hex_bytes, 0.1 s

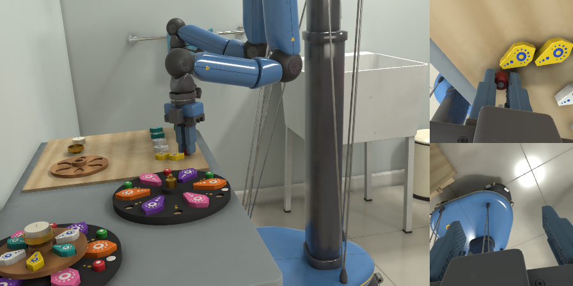R -152 328 1831, 0 100 0, 14 0 99, 94. L -96 377 1182, 0 100 0, -85 0 53, 16. Base. Camera 1207, -2 30 95, 100 6 0

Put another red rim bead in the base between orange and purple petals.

8008008008008008000008317F3772800800800E6B800800800
